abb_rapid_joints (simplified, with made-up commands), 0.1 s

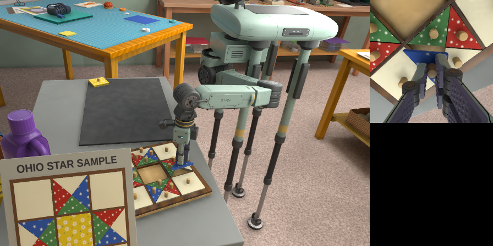R joints -110 100 80 99 79 98 38, 480 438 84, 0 0 -100, -48 -88 0, 10. Torso joints 571. Base. Camera 716 1226 750, -24 -81 -53, -97 24 7
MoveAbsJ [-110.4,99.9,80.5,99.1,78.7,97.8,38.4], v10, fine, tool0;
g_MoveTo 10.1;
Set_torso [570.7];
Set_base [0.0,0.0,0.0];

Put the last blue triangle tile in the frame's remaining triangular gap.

MoveAbsJ [-110.4,99.5,81.0,99.3,79.1,97.3,38.3], v20, fine, tool0;
g_MoveTo 0.4;
Set_base [-0.1,0.2,0.0];
